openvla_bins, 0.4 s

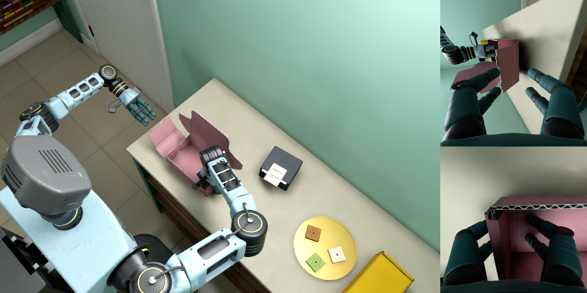R -26 138 1342, 0 47 89, -72 -61 32, 40, tips 18 -28 131, 19 28 131, -19 28 131, -19 -28 131. L -274 -107 1381, 68 72 12, -28 11 95, 43, tips 19 30 131, 19 -30 131, -19 -30 131, -19 30 131. Base. Camera 1270, 1 -46 -89

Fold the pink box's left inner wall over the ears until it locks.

128 128 128 128 128 128 112 128 128 128 128 128 128 128 128 128 128 128 128 130 134 134 130 124 130 101 128 128 128 128 128 128 128 128 128 128 128 128 128 128 128
